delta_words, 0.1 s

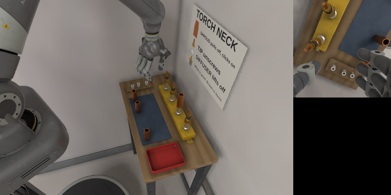R 11 574 718, 0 100 -1, -77 -1 -64, 67, tips 0 -53 176, 30 37 178, 0 37 178, -30 38 179. Base. Camera 1611, -2 73 69, 100 3 0

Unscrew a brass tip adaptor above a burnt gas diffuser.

R right 24 up 9 away 8 cw 2 close 21t500512500i500488500m500487500r500487500 B500500500
